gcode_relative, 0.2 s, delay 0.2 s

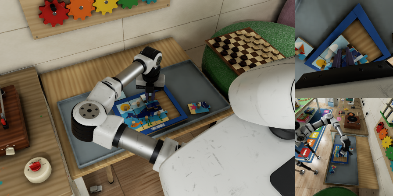R 690 -106 773, -1 0 -100, -62 -78 1, 12. Base. Camera 94 321 1635, 53 -37 -76, -55 -83 2

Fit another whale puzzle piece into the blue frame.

G91 G1 X0.1 Y-1.3 Z-3.2 A0.0 B0.0 C0.3 S0.3
